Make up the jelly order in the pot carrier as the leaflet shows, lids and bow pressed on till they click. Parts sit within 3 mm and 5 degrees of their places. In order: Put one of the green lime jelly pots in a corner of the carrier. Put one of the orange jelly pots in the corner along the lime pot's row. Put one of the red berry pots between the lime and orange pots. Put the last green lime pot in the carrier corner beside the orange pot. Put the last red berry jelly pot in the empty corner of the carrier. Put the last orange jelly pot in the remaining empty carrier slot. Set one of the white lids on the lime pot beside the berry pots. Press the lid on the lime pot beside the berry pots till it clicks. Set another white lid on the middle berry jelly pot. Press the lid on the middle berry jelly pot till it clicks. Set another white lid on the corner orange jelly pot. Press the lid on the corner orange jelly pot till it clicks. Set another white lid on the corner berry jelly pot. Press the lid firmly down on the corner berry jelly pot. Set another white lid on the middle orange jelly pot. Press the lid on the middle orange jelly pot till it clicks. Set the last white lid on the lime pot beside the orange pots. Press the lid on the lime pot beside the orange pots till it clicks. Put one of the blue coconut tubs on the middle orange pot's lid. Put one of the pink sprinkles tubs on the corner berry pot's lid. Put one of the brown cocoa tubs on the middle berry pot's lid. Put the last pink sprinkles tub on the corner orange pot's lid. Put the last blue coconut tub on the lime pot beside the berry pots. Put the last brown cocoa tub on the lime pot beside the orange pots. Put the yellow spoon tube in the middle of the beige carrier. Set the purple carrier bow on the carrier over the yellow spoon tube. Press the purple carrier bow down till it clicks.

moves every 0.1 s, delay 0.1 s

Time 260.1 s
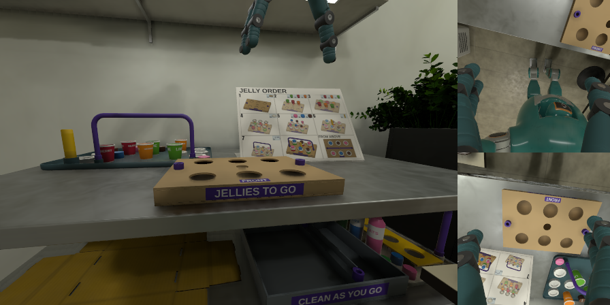C509 R522469315499600500405499470126t500425646i512574647m488574647e593425295 L444440290500600500595500532126t500575645i512426647m488426647e399409237 E482509

hold
E509500
E531500
E563500
E597500
E623500
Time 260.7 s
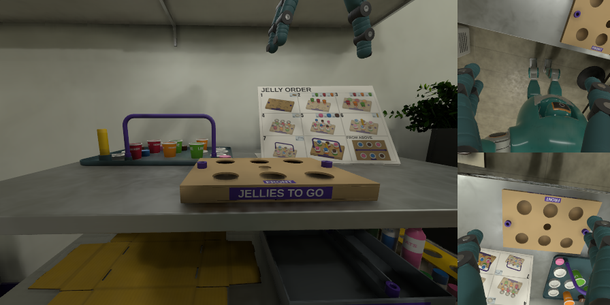C509 R536468310499600500401499485126t500425646i512574647m488574647e603425279 L455440298500600500599500516126t500575645i512426647m488426647e403409253 E491509

E639500
E641500
E630500
E606500
E572500
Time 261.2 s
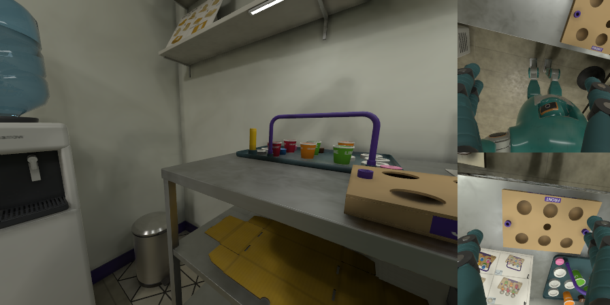C509 R585468264500600501416499554126t500425646i512574647m488574647e615425196 L516440307500600500585500447126t500575645i512426647m488426647e446409308 E532509

hold
hold
hold
hold
hold
hold
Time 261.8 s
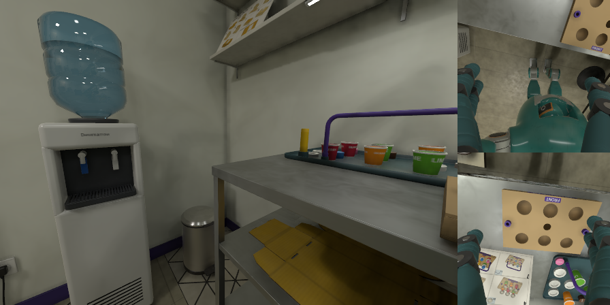C509 R591469247500600501427499568126t500425646i512574647m488574647e608425174 L531440302500600500574500432126t500575645i512426647m488426647e463409316 E543509

hold
B500501498
B501503492
B501505483
B502508473
B503512464
B503515456
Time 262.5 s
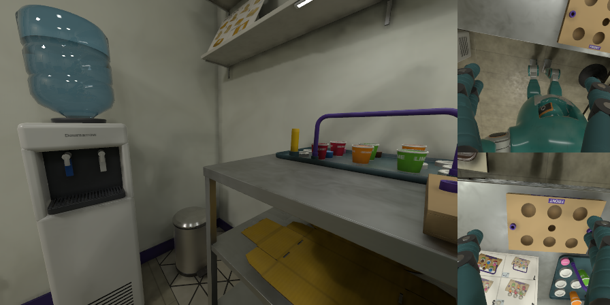C509 R591469247500600501427499568126t500425646i512574647m488574647e609425176 L531440302500600500574500432126t500575645i512426647m488426647e462409315 E543509

B504517448
B505518441
B505520435
B505522430
B506524426
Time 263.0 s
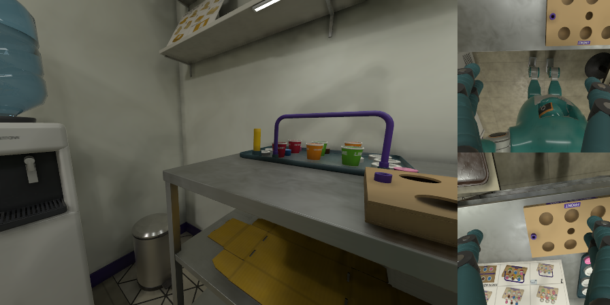C509 R591469247500600501427499568126t500425646i512574647m488574647e609425177 L531440302500600500574500432126t500575645i512426647m488426647e461409314 E543509

B507525423
B507525420
B507526418
B507526418
B507526419
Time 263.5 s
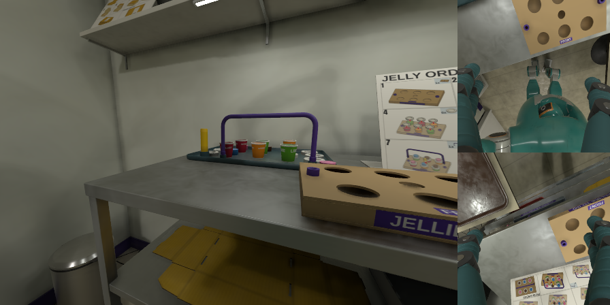C509 R591469247500600501427499568126t500425646i512574647m488574647e610425177 L531440302500600500574500432126t500575645i512426647m488426647e461409314 E543509

B507525421
B507524424
B506522428
B505521433
B505519439
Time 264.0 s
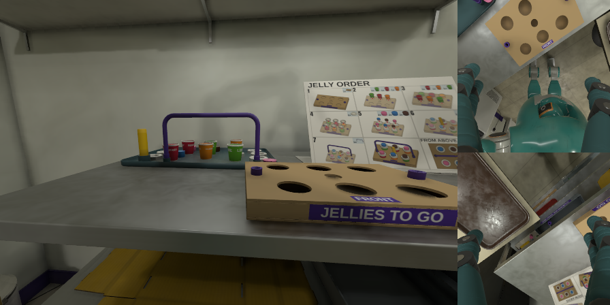C509 R591469247500600501427499568126t500425646i512574647m488574647e609425176 L531440302500600500574500432126t500575645i512426647m488426647e461409314 E543509

B505518446
B504515453
B503512461
B502509470
B501507479
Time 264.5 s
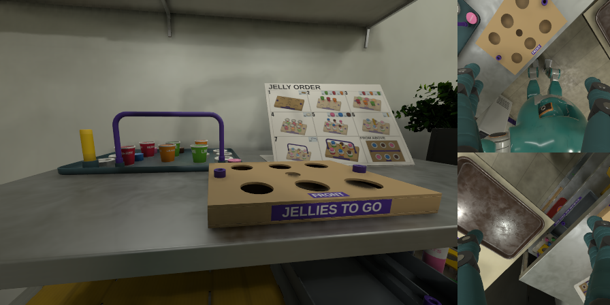C509 R591468247500600501427499568126t500425646i512574647m488574647e609425175 L531440302500600500574500432126t500575645i512426647m488426647e463409315 E543509

B500504488
hold
hold
hold
hold
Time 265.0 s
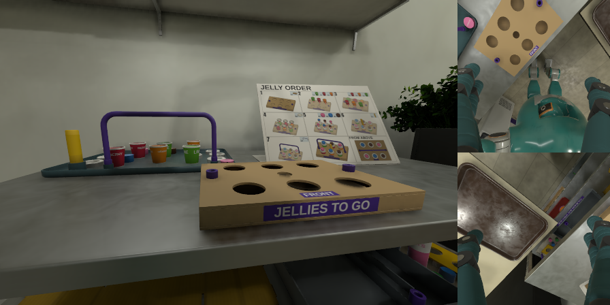C509 R591469247500600501427499568126t500425646i512574647m488574647e608425174 L531440302500600500574500432126t500575645i512426647m488426647e463409316 E543509

hold
L492507513500496500500t500493500i500507500m500507500
L483514526500493500500t500488500i500512500m500512500
L477518536500490500500t500489500i500511500m500511500
L474520540500489500500t500491500i500511500m500511500
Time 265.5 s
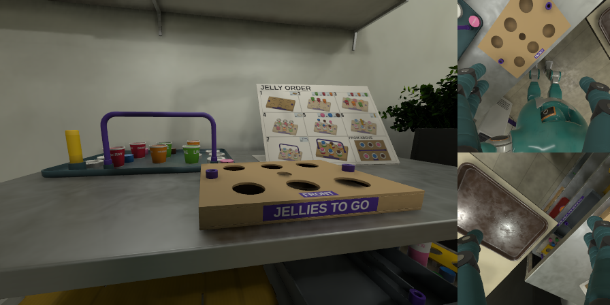C509 R591469247500600501427499568126t500425646i512574647m488574647e608425174 L526444309500600500578500438114t500566646i512435647m488435647e459411319 E543509

L474522540500489500500t500493500i500511500m500511500e469516512
L474522540500489500500t500494500i500511500m500511500e470515509
L473522539500488500500t500494500i500511500m500511500
L472522539500488500500t500494500i500511500m500511500
L472523539501488501500t500493500i500511500m500511500
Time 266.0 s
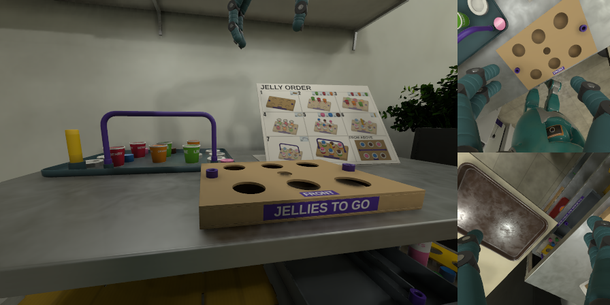C509 R591468247500600501427499568126t500425646i512574647m488574647e608425174 L512456331500600500590499456087t500555646i512451647m488451647e443420325 E543509

L472523539501489501500t500492500i500504500m500504500
L472524537500489500500t500491500i500504500m500504500
L472524536500489500500t500491500e477514501
L471526535501488500500t500499500i500504500m500504500e479513500
L470526534501488500500t500489498i500513498m500513498e479514499
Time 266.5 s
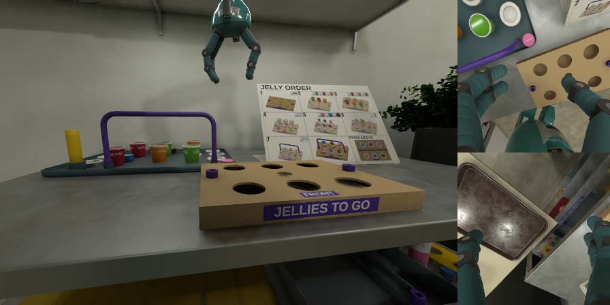C509 R591468247500600501427499568126t500425646i512574647m488574647e608425174 L497469351500600499597500476067t500543646i512460647m488460647e430430328 E543509

L468529532500489500500t500498499i500502499m500502499
L468529529500489500500t500486498i500507499m500507499
L467532524500488500500t500502501i500494501m500494501
L467534520501488500500
L468537518501489500500t500506501
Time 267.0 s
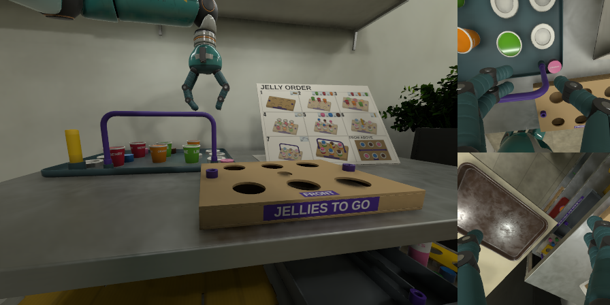C509 R591468247500600501427499568126t500425646i512574647m488574647e608425174 L479486366500600499600500498054t500536645i512465646m488465646e419438327 E543509

L471538516500489501500i500497500m500497500
L479536512500491501500
L487530507501493500500
L494518503501496500500
L498506501500498500500
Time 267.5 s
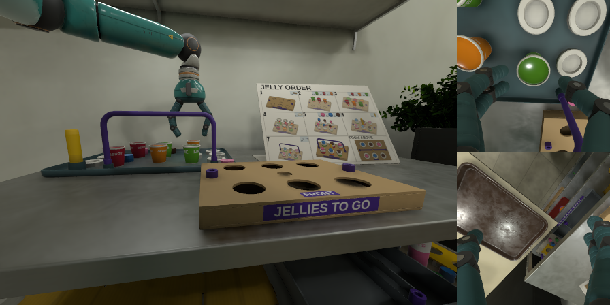C509 R591468247500600501427499568126t500425646i512574647m488574647e608425174 L468504372500600500599500515063t500540646i512461647m488461647e411444325 E543509

hold
hold
L502512497
L504524496
L502526497
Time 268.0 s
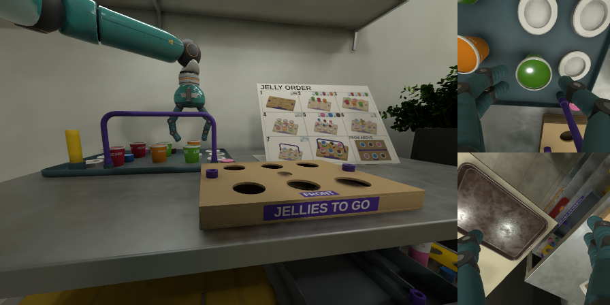C509 R591468247500600501427499568126t500425646i512574647m488574647e608425174 L468508372500600500599500516063t500540646i512461647m488461647e411445325 E543509

L501521499
L500512499
L500504500
hold
hold
Lt500496500i500504500m500504500
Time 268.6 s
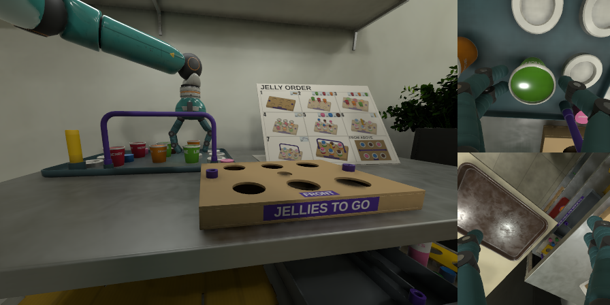C509 R591468247500600501427499568126t500425646i512574647m488574647e608425174 L468515371500600500599500516063t500540646i512461647m488461647e412446325 E543509

Lt500495500i500505500m500505500
Lt500495500i500505500m500505500
Lt500495500i500505500m500505500
Lt500495500i500505500m500505500
Lt500494500i500505500m500505500
Lt500494500i500505500m500505500
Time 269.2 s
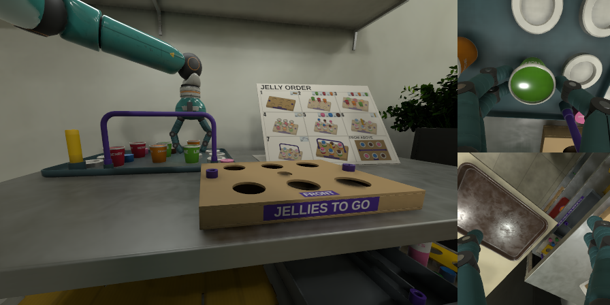C509 R591468247500600501427499568126t500425646i512574647m488574647e608425174 L468515371500600500599500516049t500533646i512467647m488467647e412446325 E543509

Lt500494500i500505500m500505500
Lt500497499i500502499m500502499
Lt500492498i500506499m500506499
Lt500487496i500509498m500509498
Lt500486496i500511498m500511498
L500498500t500486496i500512497m500512497
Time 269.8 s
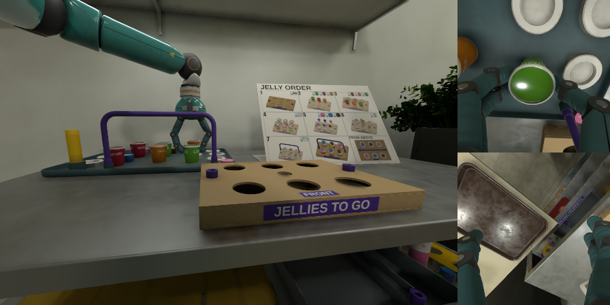C509 R591468247500600501427499568126t500425646i512574647m488574647e608425174 L468515371500600500599500516042t500529646i512470647m488470647e412446325 E543509

L500485500
L500470500
L501456499
L502447499
L504444500e506488499
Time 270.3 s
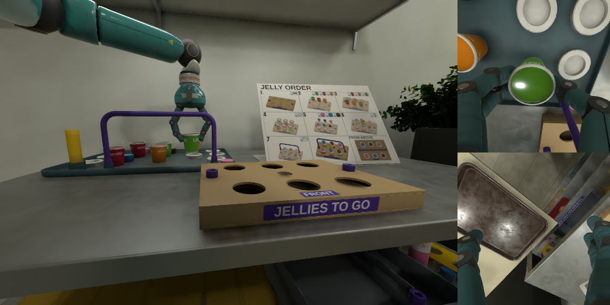C509 R591468247500600501427499568126t500425646i512574647m488574647e608425174 L469504371500600500599500516041t500528645i512471646m488471647e411445325 E543509

L506445500e511485501
L513447499500500500500
L521454495
L531471483
L537488470
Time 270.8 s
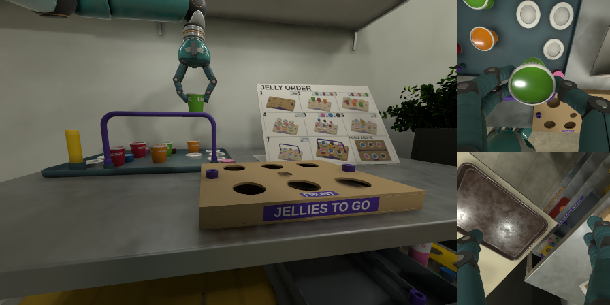C509 R591469247500600501427499568126t500425646i512574647m488574647e608425174 L474475370500600500599500516041t500528645i512471646m488471646e418437326 E543509

L535496459
L530498453
L526501450e504492498
L524506450e505491498
L522519455
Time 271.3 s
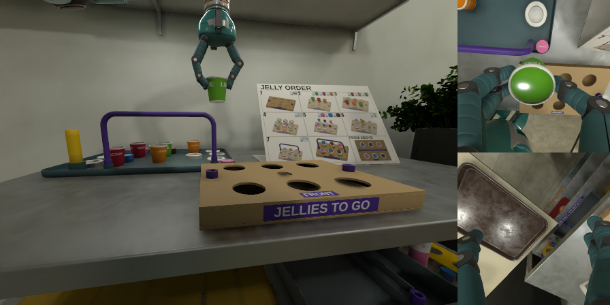C509 R591468247500600501427499568126t500425646i512574647m488574647e608425174 L491472349500600501599500516041t500528645i512471646m488471646e423433327 E543509

L518533462
L513545473
L509550482
L504547491
L502538496
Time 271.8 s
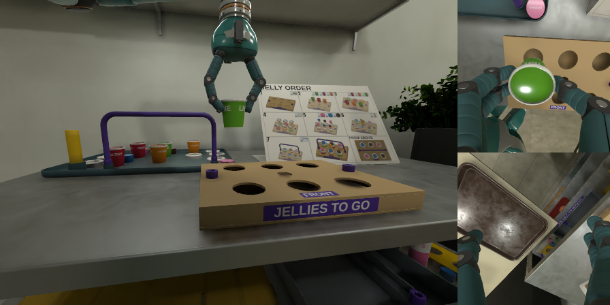C509 R591469247500600501427499568126t500425646i512574647m488574647e608425174 L500490331500600501599500516041t500528645i512471646m488471646e426434328 E543509

L500521499
L500507499
hold
L500500500
L500501501
